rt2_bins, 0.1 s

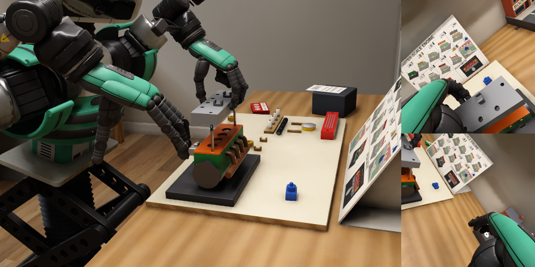R 459 -398 1027, 0 1 -100, 87 50 1, 96, tips 15 -12 123, 21 106 124, 4 106 125, -13 107 122, -28 104 102. L 454 -37 998, -1 1 -100, -100 -1 1, 50, tips 15 -14 124, 23 -79 125, 7 -79 125, -10 -43 55, -22 -42 51. Base. Camera 759 -907 1256, -35 87 -34, 93 36 -6

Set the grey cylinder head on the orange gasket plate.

0 128 128 128 128 128 128 0 128 128 128 128 128 128 128 128 128 128 128 128 128 128 128 128 128 127 128 128 128 161 128 128 128 128 128 128 128 128 128 128 128 128 128 128 128 128 128 128
